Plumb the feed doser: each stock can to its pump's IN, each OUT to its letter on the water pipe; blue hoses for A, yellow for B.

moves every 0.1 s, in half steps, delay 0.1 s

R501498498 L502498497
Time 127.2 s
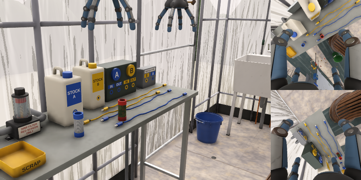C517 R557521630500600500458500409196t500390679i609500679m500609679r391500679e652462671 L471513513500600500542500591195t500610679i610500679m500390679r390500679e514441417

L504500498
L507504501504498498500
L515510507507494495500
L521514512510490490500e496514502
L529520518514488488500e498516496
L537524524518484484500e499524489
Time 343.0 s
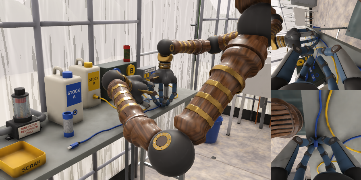C517 R536611565500600500488500599023t500478680i522501680m500521680r480500680e617544631 L511592534545544578545564438027t500524677i522500676m500478676r479500676e522578385

Rt500507497i490499496m500493496r507500496
Rt500516493i479499490m499484490r517500490
R503500500t500522488i471499483m499476483r527500483
Rt500521488i471498482m499474483r528500482
Ri476492485r523504485
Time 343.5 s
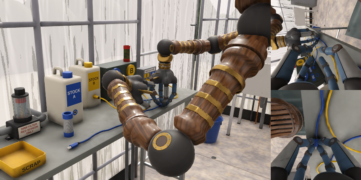C517 R536611565500600500488500599013t500482678i517505677m502515677r486497677e617544631 L511592534545544578545564438037t500529679i529500678m500472679r472500679e522578385

Ri477489485m497479487r519507488
Rt500515491i480487487m497483489r515508490
Rt500512493i484486491m497487493r511509494
Ri484485491
Ri484485490r511510493
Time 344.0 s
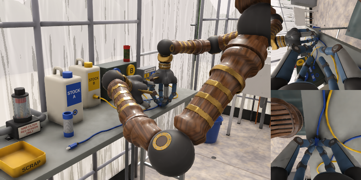C517 R536611565500600500488500599011t500483678i516506677m502513676r489496676e617544631 L511592534545544578545564438037t500529679i529500678m500472679r472500679e522578385

Ri483484490
hold
R503488500r511511493
R503470500502500501500
R506464499507500508500t501513492i483484489m496488492r511513493
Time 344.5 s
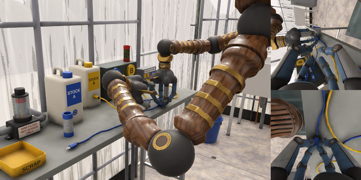C517 R536610565500600500488500599011t500483678i516506677m502513676r488496676e617544632 L511592534545544578545564438037t500529679i529500678m500472679r472500679e522578385

R508470499514500518500
R510480500519500525500e510482510
R511488499520500526500
R511492499521500524500t501513493m494487493 L511502509
R511494499521500524500 L523506526
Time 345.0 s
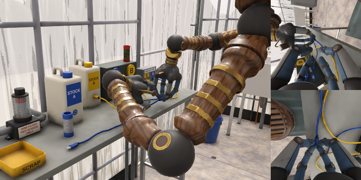C517 R537603565483598513490485598011t500483678i517506677m502513676r489497676e618539634 L512592534545544578545564438037t500529679i529500678m500472679r472500679e522578385

R508494499520500526500t501514492i481483488m494486492r512513493 L532508537e486506525
R510494500520500526500t501515492e496494502 L534510542e485504526
R511494499520500526500t501514492i482484489m494487492r510513493e491492498 L536510541
R510494497519500525500t501514492 L536512541498500499500
R510494497517500521500t501514492m493487492 L536514538
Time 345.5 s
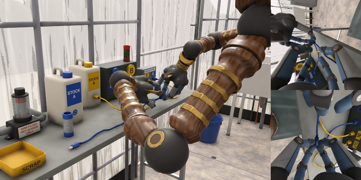C517 R538602566461587531496465593011t500483678i517506677m502513676r489497676e618538634 L519594543545544578545564438037t500529679i529500678m500472679r472500679e519580390

R508494499515500517500t501514492 L533520536
R506496499510500513500t501514491 L527524531
Rt502514492 L520526523
Rt502514492r510512494 L513520513
Rt502515491i481483488m493486492r511513493 L506510505
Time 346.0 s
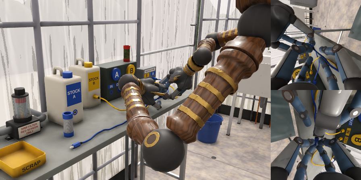C517 R539600566449576540502455589011t500483678i517506677m502513676r488498676e616539633 L526600552546544577545563437037t500529679i529500678m500472679r472500679e519584398

Rt502514492i482484489m492487493r510512494
Rt502514491
Rt502514491m492487492
Rt502514491 L506498502t500495500i496500500m500505500r505500500
Rt502514491 L508498506
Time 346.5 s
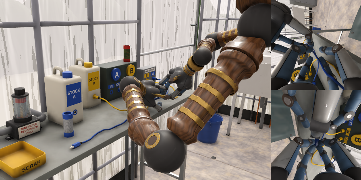C517 R539600566449577540502455589011t500483678i517506677m502513677r488497676e616539633 L527602553546544577545563437037t500529679i529500678m500472679r472500679e520585398

Rt502514491 L511498509t500495500i496500500m500505500r505500500
Rt502514491 L511498511t500495500i496500500m500505500r505500500
Rt502514491 L513498513t500495500i496500500m500505500r505500500
Rt502514491m491488492 L511498511t500495500i495500500m500506500r505500500
Rt502514491 L509498507t500495500i495500500m500506500r506500500
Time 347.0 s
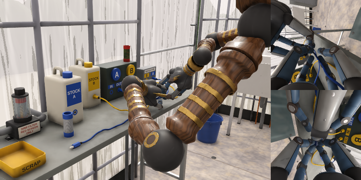C517 R539600566449577540502455589011t500483677i516506677m502513676r488497676e616539633 L529602555546544577545563437022t500520679i523500679m500479679r479500679e519586400

Rt502514492 Lt500495500i495500500m500506500r506500500
Rt502514492 L504498501t500495500i495500500m500506500r506500500
Rt502514492 L503498500t500495500i495500500m500506500r506500500
Rt502516491i481483488m491486492r512513493 Lt500494500i495500500m500507499r506500499
R501498498t503518490i479482486m491483490r514514491 Lt500494500i494500500m500508499r507500499
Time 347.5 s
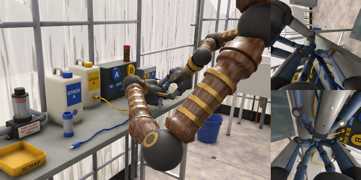C517 R539600566449577540501455589011t500483677i516506677m502513676r488497676e616539633 L530602556546544577545563437007t500513679i516500679m500486680r486500680e519586401

Rt503519488i476481484m491481488r517515489 Lt500494499i494500499m499503498r509500499
Rt503520487i475480482m491479486r518515488 Lt500498499i493500499r510500500
R501498498t503520487 Lt500498498i492500500r504500497
Rt503519487r517516488 Lt500491495i490501494m500514493r515500491
Rt503520487 Lr516500490
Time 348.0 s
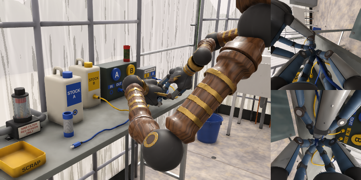C517 R539601566450577540501455589010t500483678i516506677m502513676r489498676e616539633 L529601556546544577545563437005t500511680i510499681m499486681r488500684e519586401

Rt503520487 Lt500490495i491501493m502514493r518500490
Rt503520487m490480486 Li491501494
Rt501510494i486491492m496489494r509504495 Lt500490495i490501494m501514493r518499490
Rt500499500i499500500m500499500r501500500 Lt500489494i489501493m501516492r519499489
Ri501500500m500501500r499500500 Lt500488494i488502493m501517491r521500488
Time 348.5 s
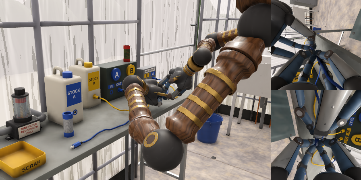C517 R539601566450577540501455589011t500483678i517506677m502514676r488497676e616539633 L530601556546544577545563437002t500509680i509498679m499488680r488500683e519586401

Rt500499500i501499500m500502500r498501500 Lt500487493i487502492m501518490r522500487
Rt500499499i501499499m499502499r498501499 Lt500486492i486502491m501519489r523499486
Rt500498499i502499499m499502499r498501499 Li484502491m501520489r524499486
Rt500490500i510496500m499511501r487502501 Lt500485491i483502489m501522487r525500484
Rt500488501i512496501m499514502r484502502 Lt500484491i482502489m501523487r526499484
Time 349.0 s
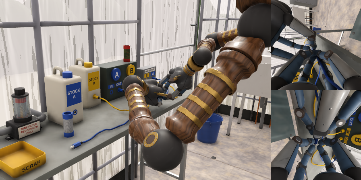C517 R539600566449577540502455589018t500479677i520506677m502517676r485498676e616539633 L530602556546544577545563437002t500509680i509498679m499488680r488501683e519586401

Ri510496502m499512502r486502503 Lt500483490i481502488m501524486r528499483
Ri505497501 Li480502487m501525485r529499482
Rm499503501 Lt500481489i479501486m501526484r530499481
Lt500481488i478501485m501527483r531499480
Rr499500500 Lt500480488i477501484m501528482r532499479
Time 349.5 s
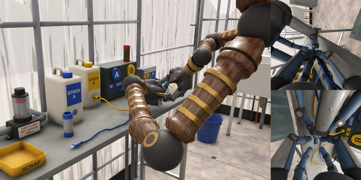C517 R539600566449577540502455589043t500468678i531501678m500531679r469500679e616539633 L530602556546544577545563437001t500509680i509499678m499488680r488501683e519586401

Lt500479487i476501483m501529481r533499478
R508494499 Li475501483m501530480r534499477
R517484498e502488504 Lt500478486i474502482m501531479r535499476
R527476501e510482510 Lt500477485i473502481m501532478r536499475
R537474508 Lt500476485i472502480m501533477r537499474
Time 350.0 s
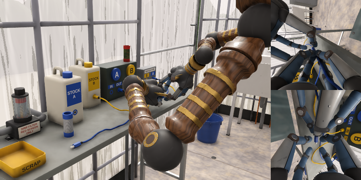C517 R541598566449577540502455589043t500468678i531500678m500531679r469500679e616538633 L530602556546544577545563437001t500509680i509498678m499488680r488501682e519586401

R540476516 L501498498t500475484i471502479m501534476r538499473
R542476521 L498498496t500475483i470502477m501535474r539499471
R533482516e529484515 L488492506500498500500t500474482i469502476m501536473r540499470e487492507
L473478527502496501500t500473482i468502476m501537473r541499469e472486526
R503498502 L459468542502490501500t500473481i467502474m501538471r542499468
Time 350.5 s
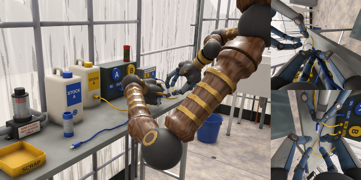C517 R551593569449577539501455589043t500468678i531500678m500531679r469500679e624534638 L528600557545544578546563438001t500509680i508498678m499488680r489501682e518585401

L452462549500478500500t500472481m501539471r543499467
L458462541503470500500t500471480i466502473m501540470r544499466
L471468528503464500500t500471479i465502471m501541468r545499464
L479476514503462500500t500470478i464502470m501542467r546499463
L485482506504462501500i463502469m501542466r546499462
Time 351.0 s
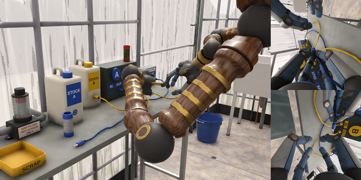C517 R550593570449577540502455589043t500468678i531500678m500531679r469500679e624534638 L516592568526543586559564451001t500509680i508498678m499488680r489501682e514584407

R492494507496502499500 L489488501504462501500t500469477m501543465r547499461
R474484523487504497500 L491492498504460501500t500468477i462502468m501544464r548499460
R451478533478506496500e542490518 L491492495504460501500t500468476i461502466m501545462r549499458
R428478537468506495500e540494514 L491494493504462501500t500467475i460502465m501546461r550499457
R413480536464506497500e532508507 L485498493504462501500t500466474i459502464m501546460r551499456
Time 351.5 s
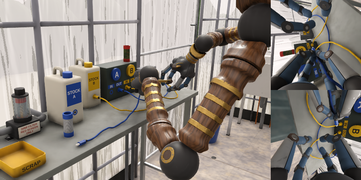C517 R542590574453582532504466594043t500468678i531500678m500531679r469500679e629533640 L511589568494540592572565477001t500509680i508498678m499489680r489501682e532599408

R413484533463504499500e528520504 L478500493503462502500i459502463m501547459r551499455
R422490528460500502500e528528499 L463504492505462504500t500465473i458502462m501548458r552499453
R437494525461496505500e534532499 L445508492506462505500t500464472i457502461m501549457r553499452
R454496523464492507500 L437514493506464505500i457502460m501549456r554499451
R468498521464490510500 L438522492506464505500t500464471i456502459m501550455r554499450
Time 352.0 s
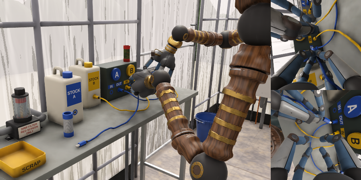C517 R522587582454589501504501600043t500468678i531500678m500531679r469500679e636537641 L499590566462534586574568506000t500509680i508498678m499489680r489501682e556612417

R481500518463490512500 L453524489505462504500e557520534
R492502517465488513500 L479522488503462502500e537512524
R500500516466490514500 L499520489500462503500e527510524
R505496517466492514500 L507518491500462503500e525510533
R504490518466494517500 L509516495500464503500e526510541
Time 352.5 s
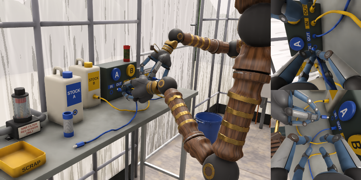C517 R518587586447579469493533594043t500468678i531500678m500531679r469500679e651550639 L490596563434530569565569532000t500509680i508498678m498489680r489501682e567617424

R502486520468498518500 L507516501500468500500e524508547
R501484521469502517500 L499518507500474500500e523508551
R498480522475504516500 L490518513500482500500e528508552
R496480518480506512500 L486516512498490499500e528506542
R497482510485506509500
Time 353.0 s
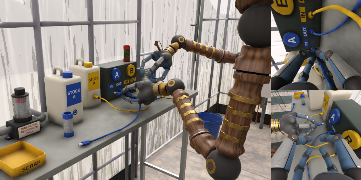C517 R517582591437559449486556582043t500468678i531500678m500531679r469500679e662565632 L488601565420530552556569546000t500509680i508498678m498489680r489501682e573619434

R498486506491504508500 L500500497500498500500
hold
hold
hold
hold
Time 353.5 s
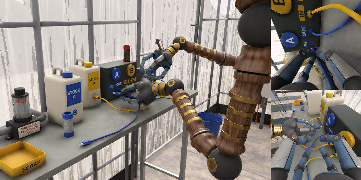C517 R517579593433553448486560579043t500468678i531500678m500531679r469500679e665570629 L488602565419530551555569547000t500509680i508498678m498489680r489501682e575619437

hold
hold
hold
R498498493 L499498494
L498498493
hold
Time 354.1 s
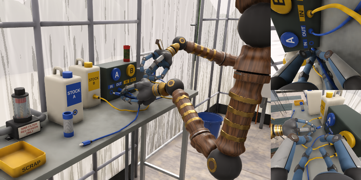C517 R517580592433553448486560579043t500468678i531500678m500531679r469500679e664570629 L488602564419530551555569546000t500509680i508498678m498489680r489501682e575619437

hold
L501498498
hold
L499502514
L500508533
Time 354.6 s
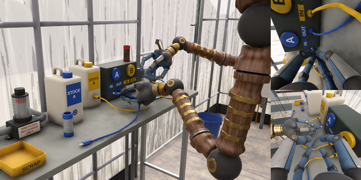C517 R517580592433553448486560579043t500468678i531500678m500531679r469500679e664570629 L487602565419530551555569546000t500509680i508498678m498489680r489501682e574619437

L497506533
L491502518
L489498507
R499498494 L490498503
L493498502
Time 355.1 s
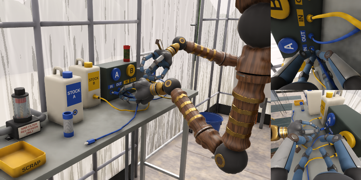C517 R517580592433553448486560579043t500468678i531500678m500531679r469500679e664570629 L485603571419530551555569546000t500509680i508498678m498489680r489501682e584620448

L493498502
L494496501
L493496499
L488496499
L483496499
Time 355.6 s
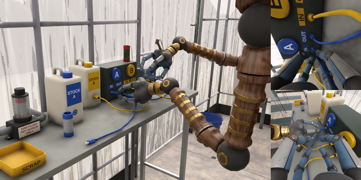C517 R517579592433553448486560579043t500468678i531500678m500531679r469500679e664570629 L483602572419530551555569546000t500508680i508498678m498489680r489501682e587619452

L480496500
L479498501
L481498505
L481498508t500466474i459502463m502547459r552499454
L479500511t500469478i463502469m502543465r548498461
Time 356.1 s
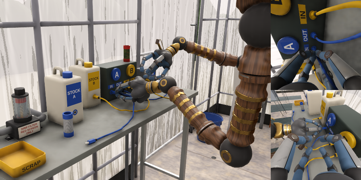C517 R517579592433553448486560579043t500468678i531500678m500531679r469500679e664570629 L481601573419531551555569546000t500508679i507498677m498489680r488502682e591619456

L475502513t500473481i468502474m502538470r543498466
L476502511t500476484i472502479m502534476r538498472
Lt500480487i477502484m502528481r532498478
L482506506t500484491i483502489m502523486r526498484e514496518
L489506501t500488494i488502493m502517491r520498488e509500505
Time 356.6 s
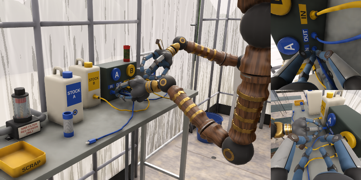C517 R517579592433553448486560579043t500468678i531500678m500531679r469500679e664570629 L480601573419531550556569546000t500509679i508498678m498489680r489502682e593618460

L500508497t500492496i494502496m502511494r514498492e499502489
L508508496i494502497m502511495r514498493
L508504496i493502496r515498492
Lt500490495i491502495m503513493r517498491
Lt500489494i490502494m503514492r518498490
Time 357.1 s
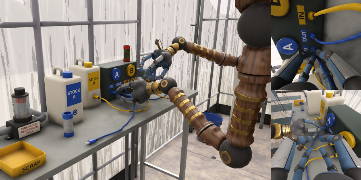C517 R516580593433553448486560579043t500468678i531500678m500531679r469500679e664570629 L481602573419530551555569547002t500510680i509498678m497489680r488502682e591619455

L502500497t500488493i489502493m503515491r519498489
Lt500487493i488502493m503517491r520498488
Li487502492m503518490r522498487
Lt500486492i486502492m503519489r523498487
L497498498t500485491i484502491m503520488r524498486
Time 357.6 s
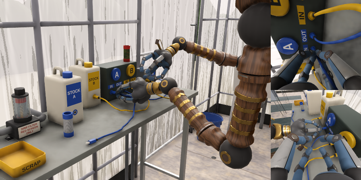C517 R516580592433553448486560579043t500468678i531500678m500531679r469500679e664570629 L482602572419530551555569547001t500510680i509498678m497489680r488502682e591619455

L490496500t500484491i483502490m503521487r525498485
L485496503t500484490i482502489m502522487r527498484
L479496507t500483490i482502488m502523486r528498483
L480498510t500484490i483502489m502522487r526498484
L480498510t500488494i490502494m502515492r520497489
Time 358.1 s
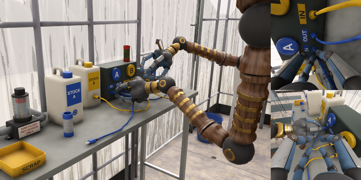C517 R517579592433553448486560579043t500468678i531500678m500531679r469500679e664570629 L480602573419531550555569546000t500510680i507498677m498489680r488503682e595618460

Lt500491496i495502498m502510495r515497493
Li495502497
Lt500491495i495502497r515496492
hold
hold
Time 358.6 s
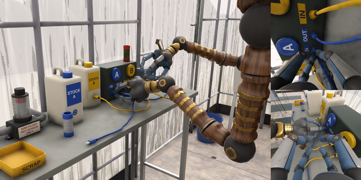C517 R517579592433553448486560579043t500468678i531500678m500531679r469500679e664570629 L479601573419532550556569546000t500510681i507498677m498490679r488504682e596618462

L483500509
hold
L489502504
L497502498
L508504493
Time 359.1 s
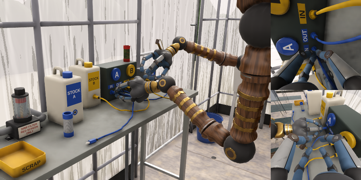C517 R517579592433553448486560579043t500468678i531500678m500531679r469500679e664570629 L480602573419531550555569546001t500510680i508498677m497490679r488504682e596618462

L516506492
L512504494t500490495i493502496m503511494r517497492
L507500495t500489494i492502496m503513493r518497491
Lt500488494i490502495m502515492r520498490
Lt500488493i489502494m502517491r521498489
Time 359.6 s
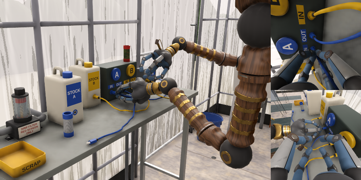C517 R516580592433553448486560579043t500468678i531500678m500531679r469500679e664570629 L481603572419530550555569547002t500510681i508498678m498488680r488502683e591619455

Lt500487493i488502493m502518490r522498488
L505498497t500486492i487502492m502519489r523498487
Li486502491m502520488r524498486
Lt500492494i492502494m502513491r516498489
L504498498t500510499i508502498m502497496r497498495
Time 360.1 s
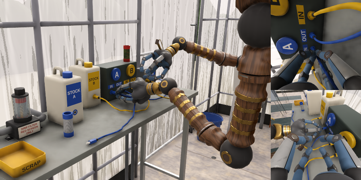C517 R516580592433553448486560579043t500468678i531500678m500531679r469500679e664570629 L481603572419530551555569547002t500510681i508498678m498488680r488502683e591619455

Lt500518499i521502501m502483499r480498499
Lt500519501i523502502m501480500r480498497
Lt500513500m500483501r483499499
L500498497i507500501m500492500r493500499
L505490494m500498500r498500500
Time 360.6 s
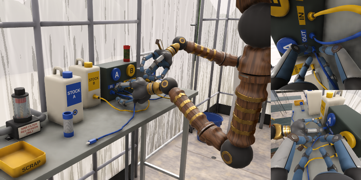C517 R517579592433553448486560579043t500468678i531500678m500531679r469500679e664570629 L482602572419530551555569546042t500530679i531500678m500469679r469500679e592619455

L515478487
L522460479
L524444476
L526438477e510500510
L523442480
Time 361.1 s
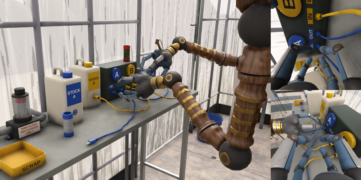C517 R516580592433553448486560579043t500468678i531500678m500531679r469500679e664570629 L487593569419530551555569546044t500531679i531500679m500468679r468500679e589619452

L514462485
hold
hold
hold
L501498496
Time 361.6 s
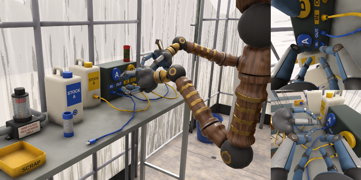C517 R516580592433553448486560579043t500468678i531500678m500531679r469500679e664570629 L489586567419530551555569546044t500531679i531500679m500468679r468500679e592619455

hold
hold
hold
L498488473498502496500
R501498493 L495480445496506492500
R499490472507498498500 L485484422491508488500
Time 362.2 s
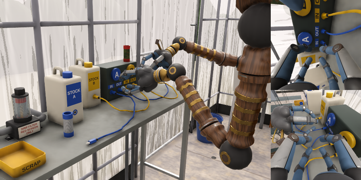C517 R517580592433553448486560579043t500468678i531500678m500531679r469500679e664570629 L489585564420532551557569545044t500531679i531500679m500468679r468500679e590619453

R496486446511494496500 L474494406488508483500e440500447
R490494421517490495500 L468502398488510480500e456496455
R483508405521488496500e446470516 L466506397486510479500e468496467
R479516394522486497500e434474509 L468510398483508479500e461494469
R477520393523486500500e428480504 L471512401482506478500e447488461
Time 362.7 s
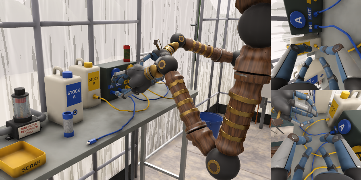C517 R514580574439562451481549585043t500468678i531500678m500531679r469500679e656564633 L482585539431550553571563532044t500531679i531500679m500468679r468500679e573619437

R476522395524486501500e423484498 L472514399483506476500e433482450
R477522396525486504500e417484493 L472514399481506475500e424476441
R476518395526484505500e413486488 L475516399479504476500e420472437
R476518397525482507500e408486481 L478516402479502476500e423466437
R476516397525482510500e410488475 L480516403480502474500e425464436
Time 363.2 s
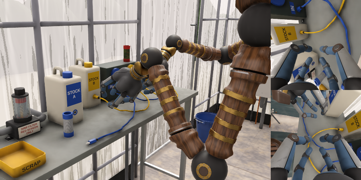C517 R507586546443571458467527591043t500468678i531500678m500531679r469500679e635559631 L475590512447572545584551519044t500531679i531500679m500468679r468500679e558615424

R479514400526482513500e411488471 L482516402478502473500e426456432
R481512401526480513500e415488466 L485516402475500473500e433454437
R478510404525478514500e417488463 L484514401475500473500e436448432
R480510408524478519500e426490462 L485512402475500473500e431432410
R484508414522478520500e434492461 L487512400475498473500e428412390
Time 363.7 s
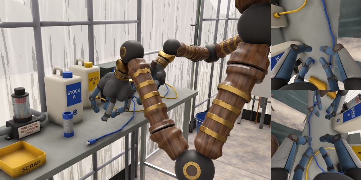C517 R501591519442574465449501586043t500468678i531500678m500531679r469500679e610555623 L471595486466590529594532509044t500531679i531500679m500468679r468500679e542604407

R486504420520478520500e443494463 L488508402475498473500e436400387
R487502426518478522500e452496465 L487504403478498473500e447404402
R487500432516478522500e459496468 L486496405480498474500e458414424
R488500435516476522500e462496470 L483490408482500478500e466416433
R490498439514476524500e470498474 L483488418484500482500e471410434
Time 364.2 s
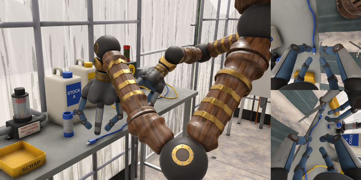C517 R496592498436568465434475571043t500468678i531500678m500531679r469500679e595553613 L468597459489599509599511506044t500531679i531500679m500468679r468500679e528581380

R490496441511476524500e476500479 L483488431487500485500e474406436
R492496445510474526500e482500484 L488492447491500488500e482416448
R491494450507474526500e485500486 L490502464495500493500e490436461
R493494454506474525500e490500490 L495504481e496464479
R495494458506474525500e493500492 L501500493
